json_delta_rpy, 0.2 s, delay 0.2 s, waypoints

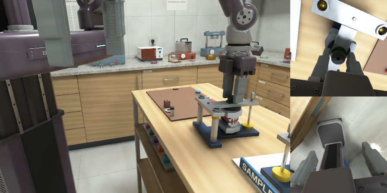R 315 -152 1165, 0 0 -100, 0 -100 0, 94. L 483 260 989, 1 0 -100, -67 74 -1, 37. Base. Camera 489 -351 1187, -42 85 -33, 90 44 -3

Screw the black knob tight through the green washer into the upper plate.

{"right": {"position": {"x": -0.2, "y": 0.3, "z": 0.0}, "rotation": {"roll": 0.0, "pitch": -0.1, "yaw": 0.0}}, "left": {"position": {"x": 0.0, "y": 0.2, "z": -0.2}, "rotation": {"roll": 0.0, "pitch": 0.1, "yaw": 41.0}}, "base": {"forward": 0.0, "left": -0.1, "turn_left": 0.0}}
